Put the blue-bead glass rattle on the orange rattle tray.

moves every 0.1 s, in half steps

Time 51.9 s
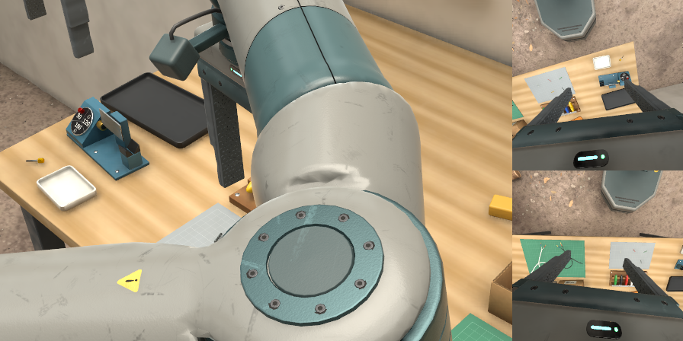C538 R495627396500600500442500581128e502571312 L427628493500600500441500581128e351573528

R498498499500500500492 L498498499
R499502510
R500508530500498500482
R503516558
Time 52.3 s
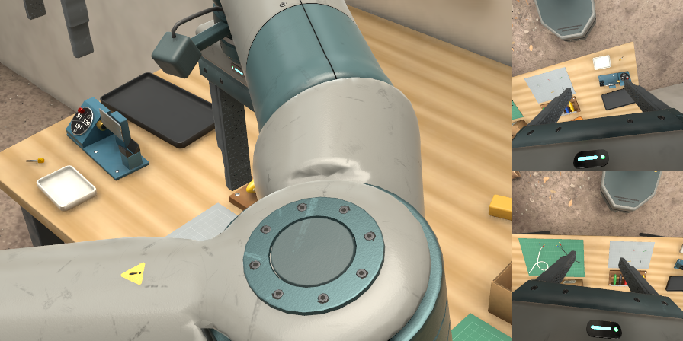C538 R495628399500600500441500581105e502571314 L427628493500600500441500581128e351573528

R506524585500496500482
R509532605500496500500
R510538620501494498483
R512542627
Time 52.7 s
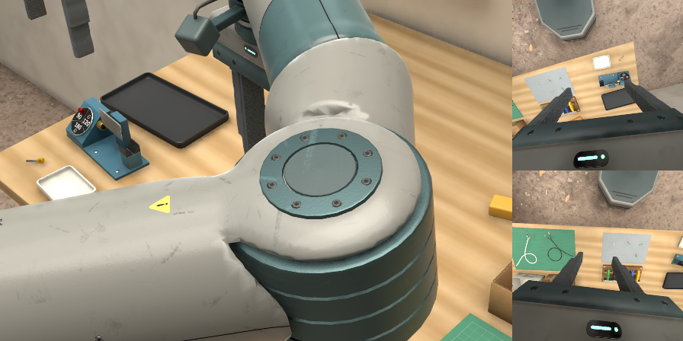C538 R497633416499600499439500579070e503574329 L427628493500600500441500581128e351573528

R511546631503494499482
R511550631503494499500
R509552629503494499482
R510556627501494498500e469526629
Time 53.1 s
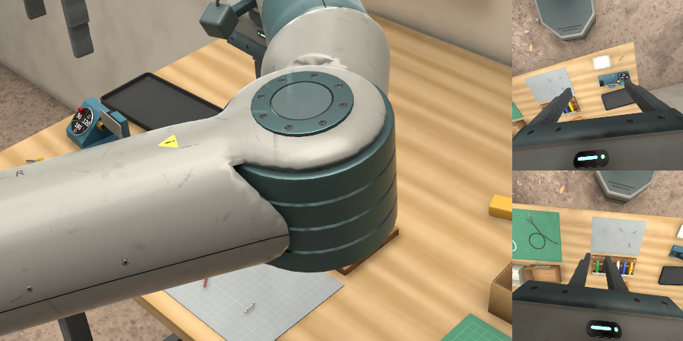C538 R499642437499600499437500578034e501578350 L427628493500600500441500581128e351573528

R511560625501494498484
R511568623
R511572619503494497500
R511582612
